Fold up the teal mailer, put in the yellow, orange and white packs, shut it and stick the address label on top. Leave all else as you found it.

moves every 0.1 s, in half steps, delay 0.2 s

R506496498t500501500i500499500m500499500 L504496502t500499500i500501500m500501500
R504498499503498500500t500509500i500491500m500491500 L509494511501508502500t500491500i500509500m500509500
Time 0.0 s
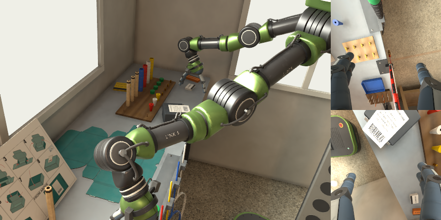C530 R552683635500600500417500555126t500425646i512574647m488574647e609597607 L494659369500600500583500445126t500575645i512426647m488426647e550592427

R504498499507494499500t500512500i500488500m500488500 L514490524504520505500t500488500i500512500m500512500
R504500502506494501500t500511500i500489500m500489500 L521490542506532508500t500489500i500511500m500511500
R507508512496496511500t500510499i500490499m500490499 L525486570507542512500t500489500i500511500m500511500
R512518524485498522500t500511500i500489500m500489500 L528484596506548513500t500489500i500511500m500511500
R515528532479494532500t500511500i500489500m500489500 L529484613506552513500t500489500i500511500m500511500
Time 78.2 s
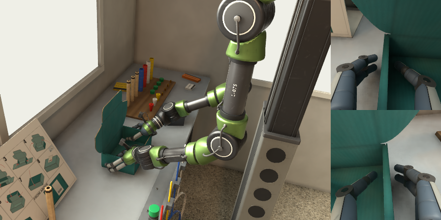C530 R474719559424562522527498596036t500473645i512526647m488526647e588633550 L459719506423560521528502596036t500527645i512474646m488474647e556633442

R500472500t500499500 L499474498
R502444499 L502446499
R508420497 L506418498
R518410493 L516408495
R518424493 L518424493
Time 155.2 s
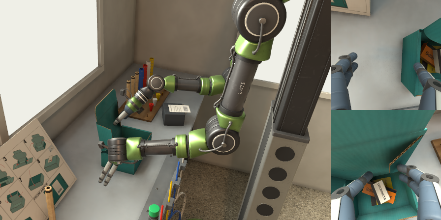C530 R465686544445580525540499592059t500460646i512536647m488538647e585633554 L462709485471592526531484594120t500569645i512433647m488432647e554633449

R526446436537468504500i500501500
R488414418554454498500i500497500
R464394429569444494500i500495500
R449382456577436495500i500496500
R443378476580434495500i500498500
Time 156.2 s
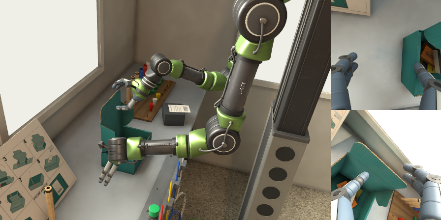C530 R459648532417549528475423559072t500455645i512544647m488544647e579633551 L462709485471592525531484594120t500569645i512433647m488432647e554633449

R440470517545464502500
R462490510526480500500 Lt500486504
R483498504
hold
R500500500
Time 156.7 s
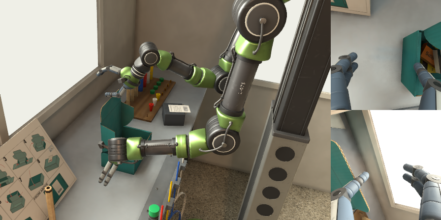C530 R447640536411540520464410524072t500455645i512544647m488544647e570631549 L462709485471592526531484594120t500569645i512433647m488432647e554633449

Lt500486504
hold
R500508497
R499522493500498503500
R510528490501498507500 Lt500485504
R528524488504500515500
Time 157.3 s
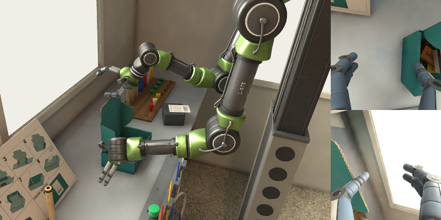C530 R447642535411540520465409523072t500455645i512544647m488544647e569631549 L462708485471592526531484594120t500569645i512433647m488432647e554633449

R547518485506502521500
R559516484507502525500
R566520483507504528500t500496500
R568530482508504529500t500493500
R563542486508504527500t500490500
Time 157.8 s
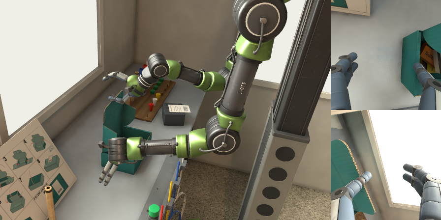C530 R454644532406528521477405521066t500461645i512544647m488544647e579633551 L462708485471592526531484594119t500569646i512433647m488432647e554633449

R552554489t500486501
R539564492t500482501
R526574497t500476501
R513576500t500471500
R506560501t500478498
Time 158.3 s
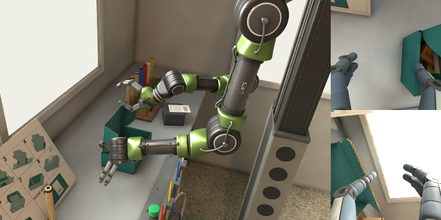C530 R467653529404514524491402518065t500462646i512544647m488544647e595633557 L462708485471592525530484594119t500569646i512433647m488432647e554633449

R499542506488502492500t500485498
R488524514465504472500t500491499
R476514527437506450500t500495500
R468514533414506433500t500498500 Lt500485503
R463520534399506422500t500501500
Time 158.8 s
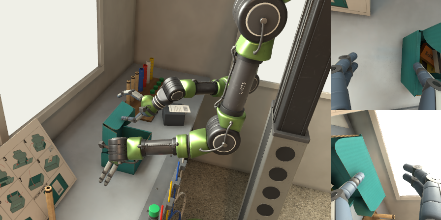C530 R467662531406525524482406529082t500445645i512544647m488544647e595633557 L462708485471592526531484594119t500568646i512433647m488432647e554633449

R464528531389504415500t500502500 Lt500486503
R470534529386504415500t500504500
R482542525390506416500t500504501
R491536517410506431500t500505501
R497522510444504458500t500505501
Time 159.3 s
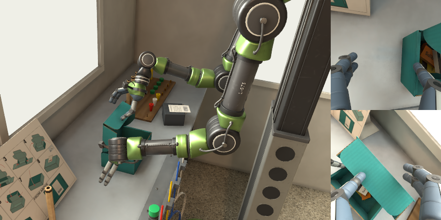C530 R461670537445580479445484582078t500449645i512544647m488544647e568631556 L462708485471592526531484594119t500568645i512433647m488432647e554633449

R501508504475502482500t500505500
Rt500505500
Rt500505500
hold
R500502500503500500500t500504500
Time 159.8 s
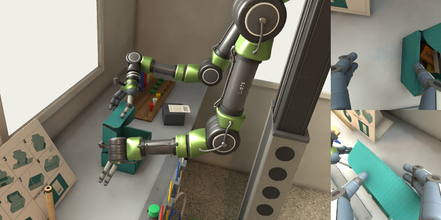C530 R461673537460582459446515583075t500452645i512544647m488544647e559628560 L462708485471592526531484594119t500568645i512433647m488432647e554633449

R515506496511502504500t500504500 Lt500486504
R531512491522502508500t500505500
R548520483533500512500
R558526477540496514500
R563532476544498516500
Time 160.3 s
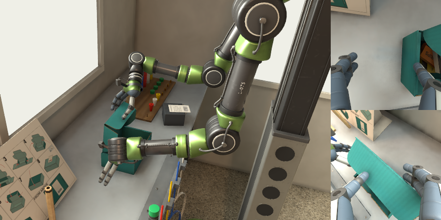C530 R464674537457583465447508584072t500455645i512544647m488544647e562629559 L462708485471592526531484594119t500569645i512433647m488432647e554633449

R564538477547500517500
R561546480544506516500t500501500
R555550482538512513500t500500501
R549554484534518511500
R543556486532522508500t500499500
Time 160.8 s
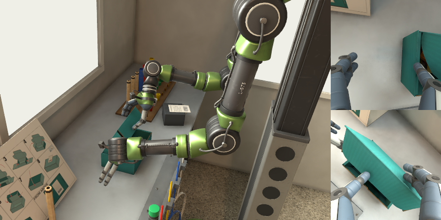C530 R477681532448585492448476582071t500457645i512544647m488544647e581633554 L462708485471592526531484594120t500569645i512433647m488432647e554633449

R535556490529524505500
R527552492524524501500
R521544494519524498500
R515538496511520494500
R512536498503518490500
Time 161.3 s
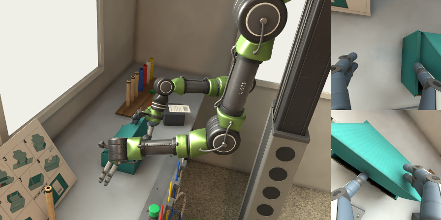C530 R485693530446582520464456582074t500454645i512544647m488545647e592633555 L462708485471592525531484594120t500569645i512433647m488432647e554633449

R511534501494514487500 Lt500485504
R513528500481508479500
R514522502470504472500t500503500
R514520502466502471500t500502500m500499500
R513522500472502471500t500504500i500497500m500496500
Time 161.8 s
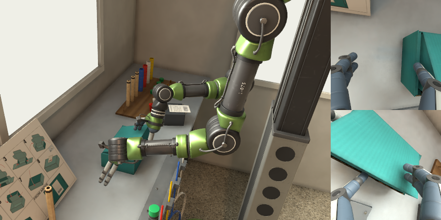C530 R488699530456587522467462586075t500454645i512544647m488546647e590633554 L462708485471592526531484594120t500569646i512433647m488432647e554633449

R510524500480504475500t500499500i500501500m500498500
R507526499490506477500t500499500i500501500m500497500
R503524498499506483500i500501500m500497500
R502522499506506488500
R500518497m500496500 L503512498t500485503
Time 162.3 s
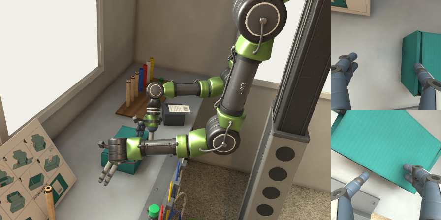C530 R491705530475596508464483592073t500455645i512544647m488546646e583633553 L462708485471592526531484594119t500568646i512433647m488432647e554633449

R502514499 L503504498
R502498499 L504490499
R502482499 L503478498
R502464499m500497501 L502464496t500488503
R500448500m500500501 L502456499t500495501
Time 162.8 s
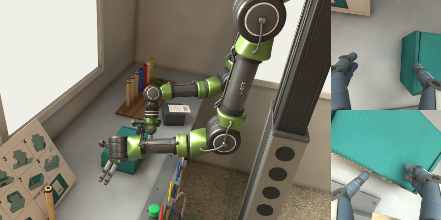C530 R491706530479597512465481592072t500455645i512544647m488543646e580633553 L462707485471593523531486594111t500560647i512433647m488432647e556633449

R503456500500500500500m500502500 L503464500t500507499
Lt500512497
L503492500t500512497
hold
Lt500504499
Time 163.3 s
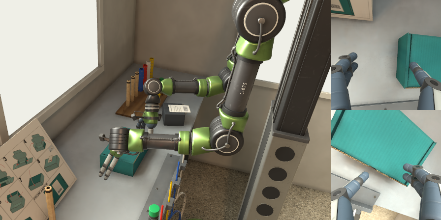C530 R491699529479597511465482592072t500455645i512544647m488544647e582633553 L462701485471593521531488594114t500563647i512433647m488432647e557633449

hold
R509492508501498504500t500508500i500492500m500492500 L502486503500502503500t500506500i500495500m500495500
R522478528501492514500t500512500i500488500m500488500 L503454510499504506500
R544478562501484527500t500512500i500488500m500488500 L503436510
R574498605502476542500t500503500i500497500m500497500 L504444502500500500500
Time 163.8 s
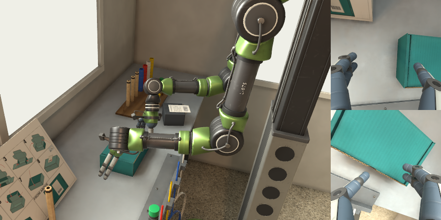C530 R491699530477597511465481592066t500458645i512541647m488541647e582633553 L462700485470593521532489594124t500571646i512430647m488429647e558633449

R587520625505472547500t500511498i500491499m500491499 L504466492499496496500
R581530614504474543500t500502500i500498500m500499500
R558526582503482533500t500510498i500492499m500492499
R531518545t500498501i500501500m500500501
R511508517503496508500i500501500
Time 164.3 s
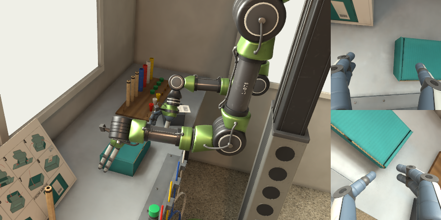C530 R506700553448585505456468584042t500471645i512530646m488530646e611631551 L463691485470593520531489594126t500574646i512428647m488427647e559633448

Rm500502500
Rm500501500
hold
hold
hold
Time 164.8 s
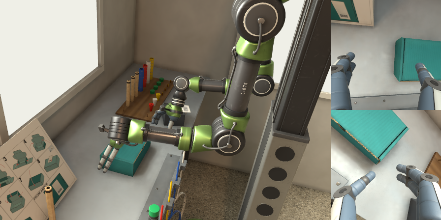C530 R507701555445583505456465583044t500469646i512530646m488530647e613631550 L462691485471593520531489594126t500574646i512428647m488427647e559633448

R503500500
R504500499
hold
hold
hold
B500501500
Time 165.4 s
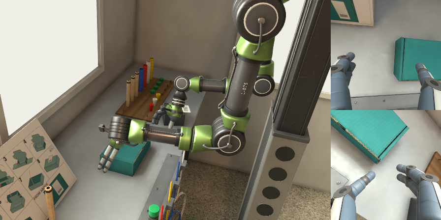C530 R507701555445583505456465583045t500469646i512530646m488530647e613630550 L462691485471593520531489594126t500574646i512428647m488427647e559633448

B496508500
R502498499 B489520501
B484531502
B483533502
B487525501
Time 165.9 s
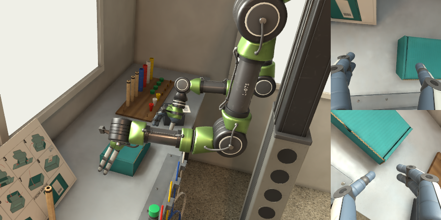C530 R509702548445583505456466583045t500469646i512530646m488530647e615630542 L464691478471594520531490595126t500574646i512428647m488427647e561633440

B494511500
hold
hold
hold
hold
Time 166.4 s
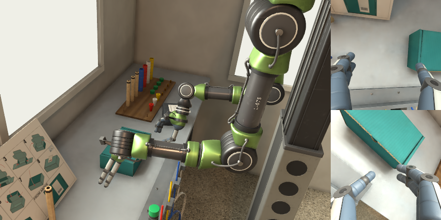C530 R511701539445583505456465583045t500469646i512530646m488530647e616630534 L466691469470593520531489595126t500574646i512428647m488427647e562633433

hold
hold
hold
hold
hold
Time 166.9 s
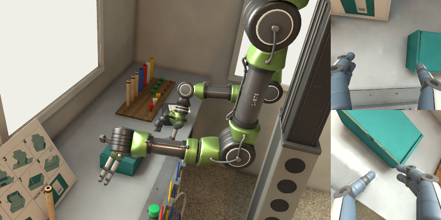C530 R511701539445583505456465583045t500469646i512530646m488530647e616630535 L466691469470593521530489595126t500574646i512428647m488427647e562633433

hold
hold
R500498500500498503500
R495500509502486512500
R488504527503472523500
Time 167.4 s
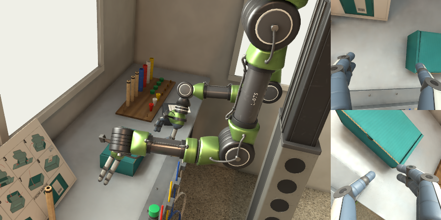C530 R510701540445583505456466583045t500469646i512530646m488530647e616630535 L465691469471593520531489595126t500574646i512428647m488427647e562633433

R506504562502454534500
R528502593501442543500
R556498612502438544500
R573498621505440547500
R590498625509444547500
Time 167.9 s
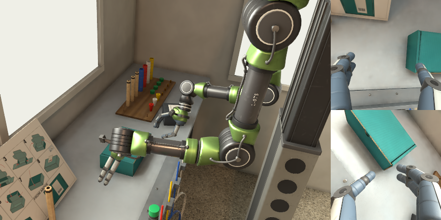C530 R511701550429570488443454568045t500469646i512530646m488530647e613631529 L465691469471593520531489595126t500574646i512428647m488427647e562633433

R603500633513450546500
R613502635519456546500
R621504636526466546500
R626508632534474542500
R629512627541484539500
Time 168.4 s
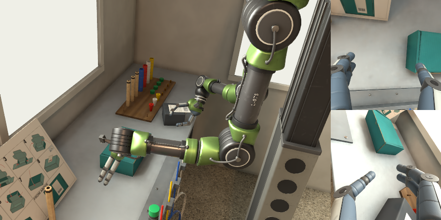C530 R533701581418542461444426537045t500469646i512530646m488530647e595633533 L465691469471593520531489595126t500574646i512428647m488427647e562633433

R628516625550496534500
R625522625559512529500
R605526616561528523500
R551524587547534514500
R504518553531532506500
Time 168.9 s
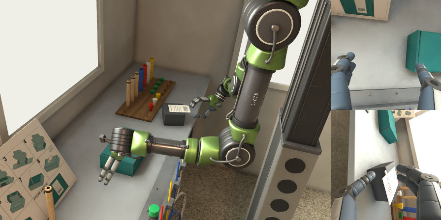C530 R557704606410532471465407509045t500469646i512530646m488530647e593633545 L466691469470593520531489595126t500574646i512428647m488427647e562633433

R484510525
R487504510
hold
R501500502500502500500
hold
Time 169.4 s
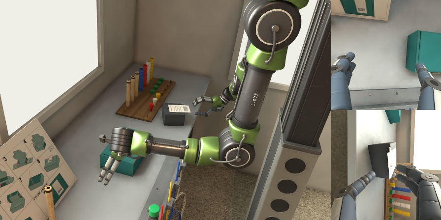C530 R559707616405531492469405497045t500469646i512530646m488530647e594633544 L465691469471593520531489595126t500574646i512428647m488427647e562633433

R502498499t500502500i500499500m500498500
R489500499t500505500i500496500m500495500 L496490508497500500500
R472502497500498500500t500505500m500495500 L487476523492498496500
R456504496t500505500i500496500m500495500 L470474552485498494500
R448502496t500505500i500496500m500495500 L452480581480496491500
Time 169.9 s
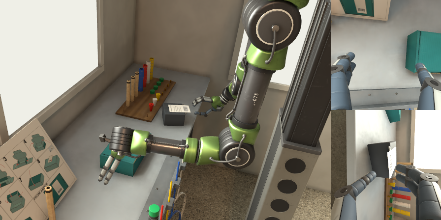C530 R557707616405531492469405498038t500472646i512528646m488527647e594633544 L465690471471594519530491595126t500574646i512428647m488427647e561633433

R453500496t500505500i500496500m500495500 L441496603476496489500
R463500496t500505500i500496500m500495500 L438510611474496487500
R479498496t500505500i500496500m500495500 L446522596478496489500
R490498497t500505500i500496500m500495500 L462528574484496492500
Rt500505500i500496500m500495500 L480524542489498496500
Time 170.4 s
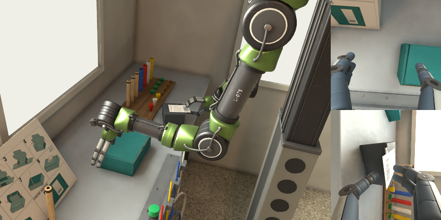C530 R548708615405531491469405498025t500479646i512522646m488520647e593633543 L453690490479598501527505596126t500574646i512428647m488427647e541630441

R503498498t500505500i500496500m500495500 L492512519
Rt500505500i500496500m500495500
Rt500505500i500496501m500495500 L502500499
Rt500505500i500496501m500495500
Rt500505500i500496500m500495500
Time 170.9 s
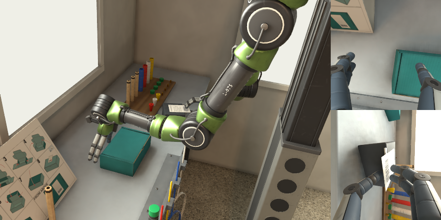C530 R548708615405531491469405498013t500486646i512518646m488514647e593633543 L450693496481598496527509596126t500574646i512428647m488427647e535628446

Rt500505500i500494500m500495500
Rt500505500i500494500m500494500
R499490498i500495500m500497500
R496478498i500494500m500499500
R488462497i500494500m500500499
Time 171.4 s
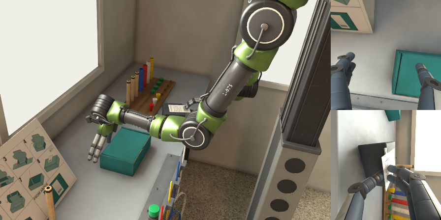C530 R548707615405531491469405498000t500492646i512510647m488509648e593633543 L450693496481598496527509596126t500574646i512428647m488427647e535628446

R482448497t500508496i500494497m500491496
R473432496t500517490i500488493m500483492
R468420495t500525484i500481489m500477488
R465416495i500481490
R471418495
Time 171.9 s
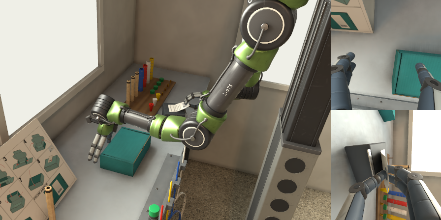C530 R543696615405531492469405498000t500495644i512507646m488507647e593633538 L450693496481598496527509596126t500574646i512428647m488427647e535628446

R453430473493500488500
R421446445482502468500t500522487
R395462410482504458500
R386474386489508457500
R389480371500510464500
